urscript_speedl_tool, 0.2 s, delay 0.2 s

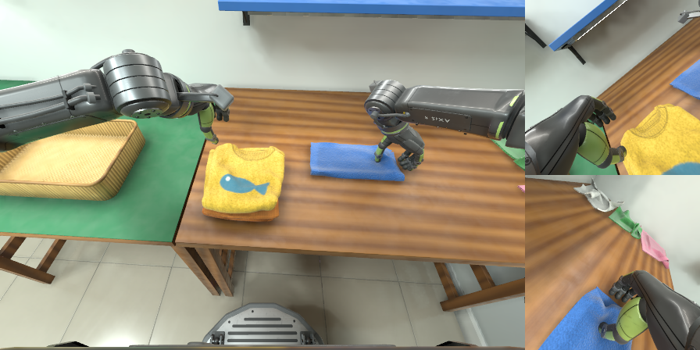R 365 471 433, -1 100 1, 100 1 -5, 51, tips 14 13 124, 21 79 125, 4 79 125, -12 80 122, -27 81 110. L -97 326 395, 12 98 16, -22 18 -96, 49, tips 15 -15 124, 21 -79 126, 4 -80 125, -12 -80 122, -28 -82 109. Base. Head 0 52. Camera 488, 0 78 62, 100 0 0

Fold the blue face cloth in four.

speedl(in_tool([0.000, 0.002, -0.003, 0.00, 0.00, 0.00]), a=5) # right
rq_move(128) # right
set_thumb([0.001, 0.008, 0.003]) # right
set_index([0.000, 0.000, 0.000]) # right
set_middle([0.000, 0.000, 0.000]) # right
set_ring([0.000, 0.000, 0.000]) # right
set_little([0.000, 0.000, 0.000]) # right
speedl(in_tool([0.001, -0.002, 0.001, 0.00, 0.00, 0.00]), a=5) # left
rq_move(124) # left
set_thumb([0.000, 0.000, 0.000]) # left
set_index([0.000, 0.000, 0.000]) # left
set_middle([0.000, 0.000, 0.000]) # left
set_ring([0.000, 0.000, 0.000]) # left
set_little([0.000, 0.000, 0.000]) # left
set_base([0.000, 0.000, 0.00])
set_head([0.00, 0.00])
